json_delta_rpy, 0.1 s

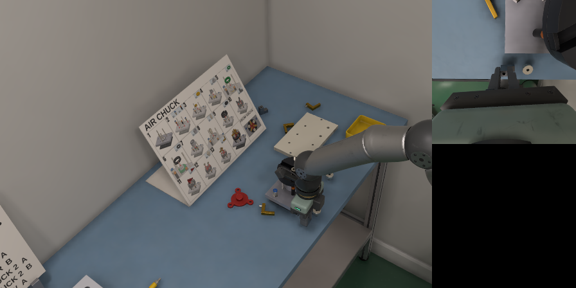R 510 192 41, 0 1 -100, 43 -90 -1, 14. Base. Camera -197 790 1256, 65 -31 -70, -51 -85 -9

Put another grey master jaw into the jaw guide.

{"arm": {"position": {"x": 2.5, "y": -0.6, "z": 21.8}, "rotation": {"roll": 0.0, "pitch": 0.0, "yaw": 0.7}, "grip": 0.06}}
